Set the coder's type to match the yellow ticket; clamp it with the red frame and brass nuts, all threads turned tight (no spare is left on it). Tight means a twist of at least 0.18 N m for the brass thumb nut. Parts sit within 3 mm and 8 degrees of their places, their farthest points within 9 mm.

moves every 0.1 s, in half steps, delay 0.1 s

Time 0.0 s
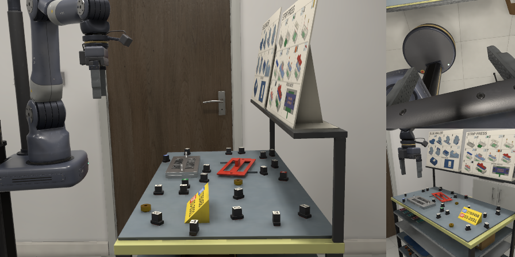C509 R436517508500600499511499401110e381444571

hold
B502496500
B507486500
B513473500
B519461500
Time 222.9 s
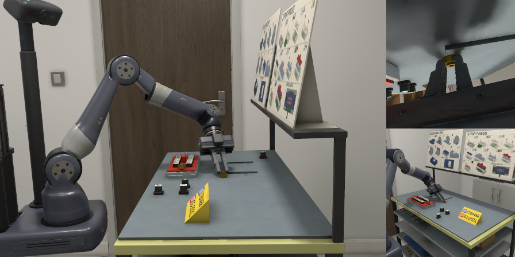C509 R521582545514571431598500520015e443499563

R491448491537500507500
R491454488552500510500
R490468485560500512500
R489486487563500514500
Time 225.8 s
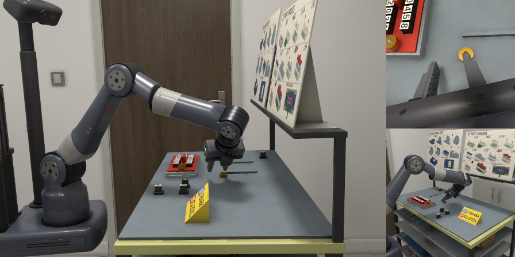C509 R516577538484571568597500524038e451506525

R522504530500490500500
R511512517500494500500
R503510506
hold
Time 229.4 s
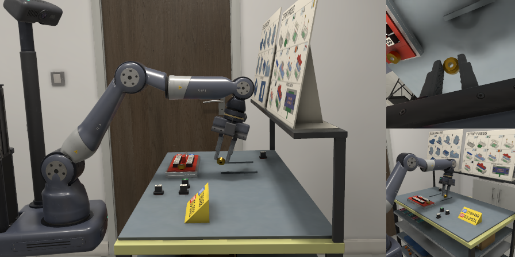C509 R519572539470595490594527480025e453505545

R495506488430520498500
R495516488436518497500
R494528490441516495500
R495534493457510495500
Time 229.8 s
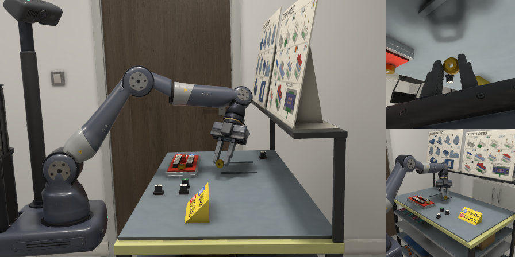C509 R519575537467580450589510456025e456508554

R496534495472506496500
R497520496
R498506499498500499500
R498498499
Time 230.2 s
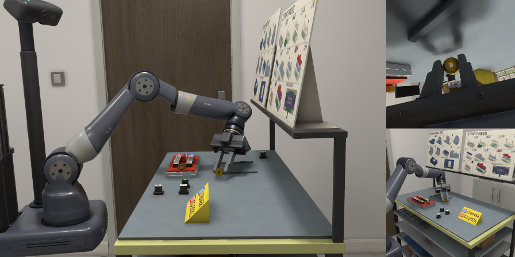C509 R518581537466571438588499452025e459512558

R498498499500500500500
R498500499
R499508497
R499514497498500499500
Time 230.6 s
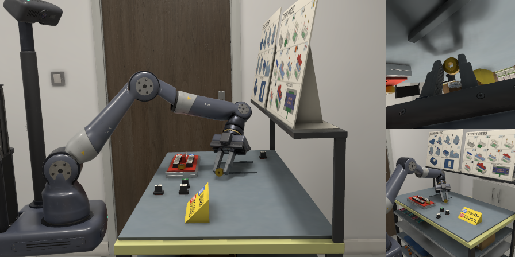C509 R518581537467571438588499452025e459512559

R498514499
R498510499
hold
hold
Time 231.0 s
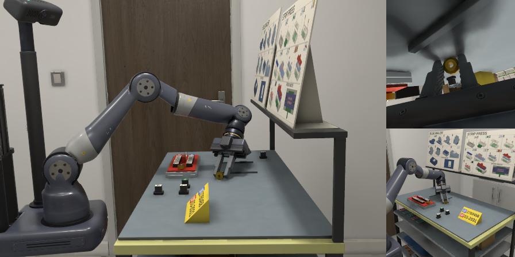C509 R518583537467571438588498452025e460513559

R496502498500500500513
hold
hold
hold
R498496499
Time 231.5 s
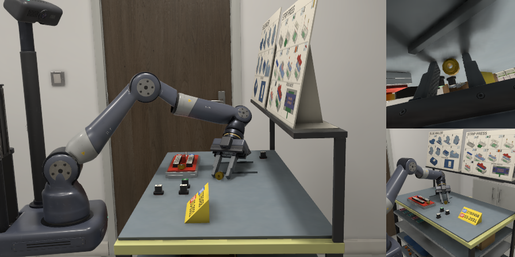C509 R518584536467571437588498452038e460513559

R498478499
R498458499504500497500
R496452498520500488500
R497456496538500480500
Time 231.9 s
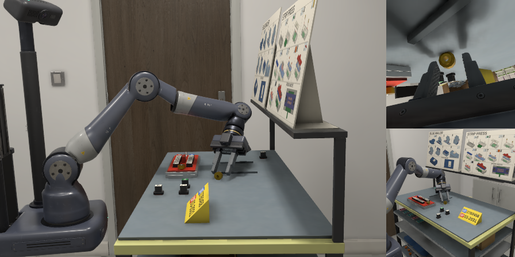C509 R518580537467571438588499452038e459512558

R497472496552500472500
R498490499559500466500
R498496499562500466500
R498496499562500466500
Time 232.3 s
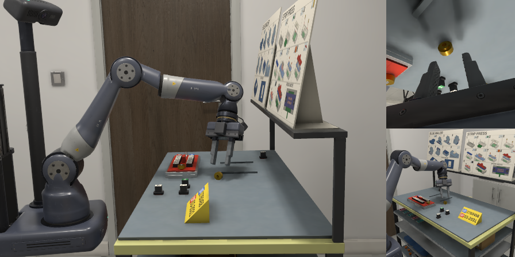C509 R518574536483593468587499451038e446499550

R498498499562500466500
R498500499562500466500
R498500499564500467500
R498500499562500466500
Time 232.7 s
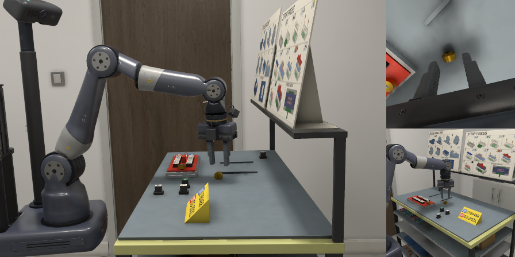C509 R518574536508599513587499451038e433492540

R498500499557500467500
R498500499552500472500
R500500500542500477500
R500502500529500484500
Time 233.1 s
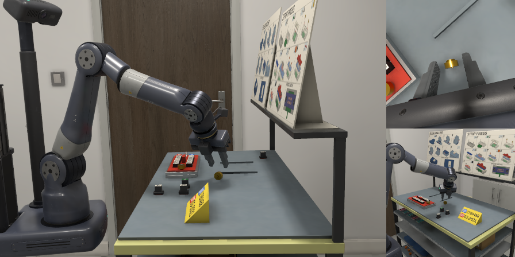C509 R518574536530580552587499451038e429491532

R499502502514498492500
hold
hold
R499498502500500500500
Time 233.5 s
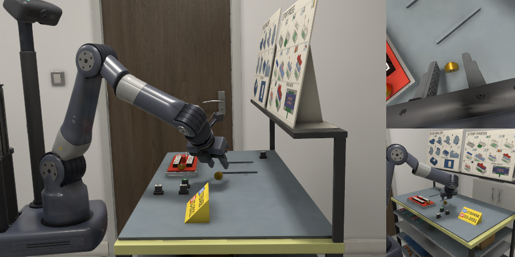C509 R518574536535570562588499452038e430492529

R497502501
R495512502499500502500
R493524505495500504500
R495530504
R497530501
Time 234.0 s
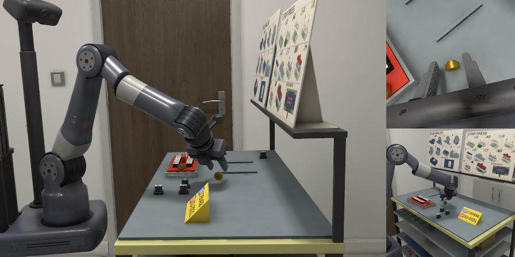C509 R517576536535570562588500452038e431492529

R498524499
R498518499
R498510499
hold
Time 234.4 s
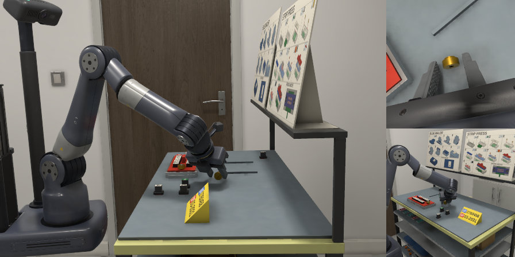C509 R517583536534571561588500452038e433494529

hold
R498498499498500499478
hold
R499500502
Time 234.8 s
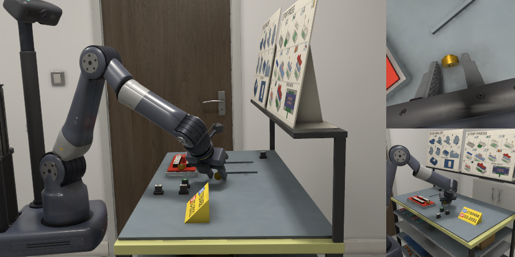C509 R517583536534572561588499452031e433494529

hold
hold
hold
R500500500502500501491
hold
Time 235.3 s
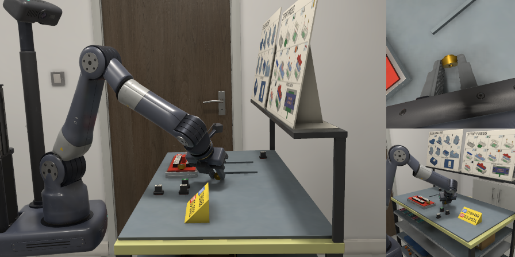C509 R517583536534572561588499452023e433494529

hold
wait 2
R496474507502508505500
R494450515507518513500
R488444526511532522500
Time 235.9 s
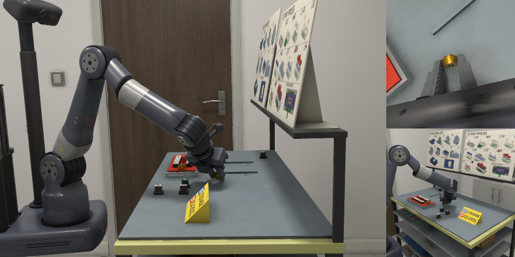C509 R517581537534572561586502450023e432493529

R483454534517546532500
R482470540521552537500
R481484542524556536500
R481492542524556536500
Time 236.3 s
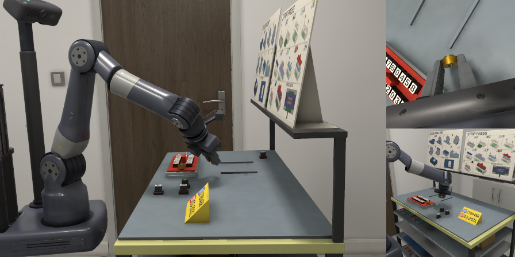C509 R514572544537573558564525427023e423488535

R480490541524556536500
R482490540526556535500
R481492542526558535500
R481492542526558535500
